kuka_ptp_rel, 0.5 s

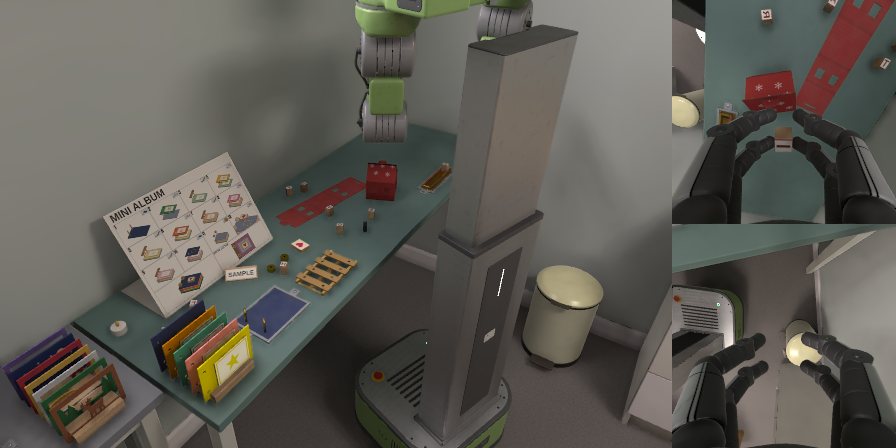R joints 69 -25 63 54 37 -113 48, 213 -545 90, 0 0 -100, 16 -99 0, 39, tips 18 -28 147, 18 27 147, -18 27 146, -18 -27 147. L joints -39 6 50 55 123 143 15, 447 -105 216, 0 0 -100, 85 53 0, 17, tips 18 17 147, 18 -16 146, -18 -17 147, -18 17 147. Torso joints 842. Base. Camera -720 934 925, 66 -49 -56, -61 -80 -2

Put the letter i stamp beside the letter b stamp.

R: PTP_REL {A1 -0.06, A2 0.01, A3 0.00, A4 -0.01, A5 -0.02, A6 0.00, A7 0.06}
R: GRIP(39.3)
L: PTP_REL {A1 0.05, A2 0.07, A3 -0.06, A4 -0.04, A5 0.06, A6 -0.04, A7 -0.01}
SET_base({forward -3.4, left -18.9, turn_left -1.88})
